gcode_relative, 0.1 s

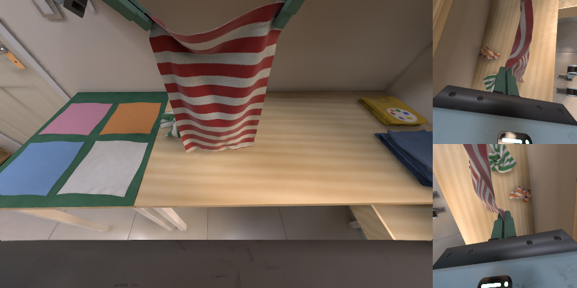R 528 -117 1245, 45 22 -87, 88 2 47, 2. L 532 132 1241, 36 -61 -70, -89 0 -46, 2. Base. Head 0 52. Camera 189 0 1305, 62 0 -78, 0 -100 0

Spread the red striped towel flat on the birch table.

T1 G91 G1 X0.0 Y0.0 Z0.0 A0.0 B0.0 C0.0 S2.5
T2 G91 G1 X0.0 Y0.0 Z0.0 A0.0 B0.0 C0.0 S2.7
